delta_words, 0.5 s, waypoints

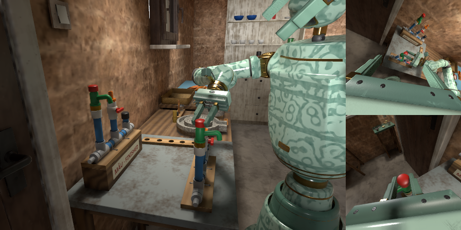R 83 220 610, -46 53 -71, -84 0 55, 30. L 200 -43 445, -57 73 37, 12 -36 92, 110. Base. Camera 1242, 0 31 95, 100 1 0

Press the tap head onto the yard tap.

R right 1 up 3 away 1 tipaway 0 open 24 L right 0 B500500500
